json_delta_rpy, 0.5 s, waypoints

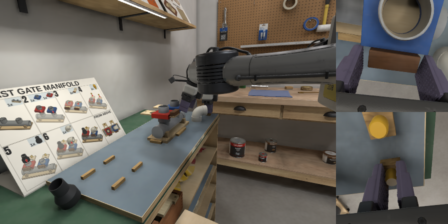R 481 -427 925, 0 0 -100, -11 -99 0, 14. L 551 -194 1002, 33 -3 -94, -12 -99 -1, 70. Base. Camera 362 601 1205, 32 -91 -27, -95 -32 -4

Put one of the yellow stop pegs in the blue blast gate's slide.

{"right": {"position": {"x": 6.6, "y": 6.4, "z": 44.2}, "grip": 0.00}, "left": {"position": {"x": 0.0, "y": -0.1, "z": 0.9}, "rotation": {"roll": 0.0, "pitch": -0.1, "yaw": 0.0}}, "base": {"forward": 0.0, "left": -0.1, "turn_left": 0.0}}
